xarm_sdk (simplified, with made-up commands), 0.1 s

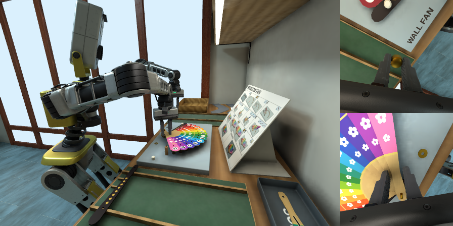R 410 -68 887, 0 0 -100, -98 -18 0, 24. L 482 198 938, 0 0 -100, -100 6 0, 20. Base. Camera 389 -778 1186, 6 96 -27, 100 -7 -4
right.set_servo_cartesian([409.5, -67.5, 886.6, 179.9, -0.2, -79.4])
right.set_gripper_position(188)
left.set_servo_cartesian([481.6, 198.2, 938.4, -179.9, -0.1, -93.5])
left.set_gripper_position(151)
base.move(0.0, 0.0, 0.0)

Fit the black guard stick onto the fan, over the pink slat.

right.set_servo_cartesian([407.9, -70.5, 901.9, 179.9, -0.2, -79.4])
left.set_servo_cartesian([481.6, 198.3, 938.5, -179.9, -0.1, -93.5])
left.set_gripper_position(3)
base.move(-0.1, 0.0, 0.0)
